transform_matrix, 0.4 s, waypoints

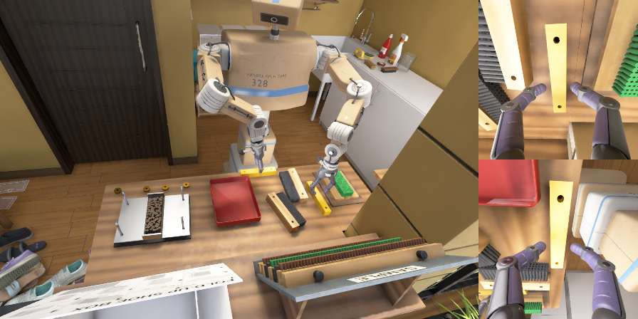R 290 -72 858, -2 20 -98, -100 0 2, 40, tips 0 -28 146, 0 28 147. L 483 165 859, 9 0 -100, -5 100 -1, 40, tips 0 29 146, 0 -28 146. Base. Camera 1096 -415 1689, -71 21 -68, 21 97 8
right matrix: -0.003 -1.000 -0.024 0.290 -0.980 -0.002 0.201 -0.072 -0.201 0.024 -0.979 0.858; gripper: 0.040; thumb: 0.000 -0.028 0.146; index: 0.000 0.028 0.147
left matrix: -0.994 -0.050 0.094 0.483 -0.051 0.999 -0.004 0.165 -0.094 -0.008 -0.996 0.859; gripper: 0.040; thumb: 0.000 0.029 0.146; index: 0.000 -0.028 0.146
base: 0.000 0.000 0.000

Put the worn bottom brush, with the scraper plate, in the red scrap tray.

right matrix: -0.391 -0.918 0.069 0.337 -0.892 0.396 0.216 -0.195 -0.225 0.023 -0.974 0.893; gripper: 0.076; thumb: 0.000 -0.046 0.146; index: 0.000 0.046 0.147
left matrix: -0.997 0.002 0.073 0.454 0.001 1.000 -0.008 0.191 -0.073 -0.008 -0.997 0.885
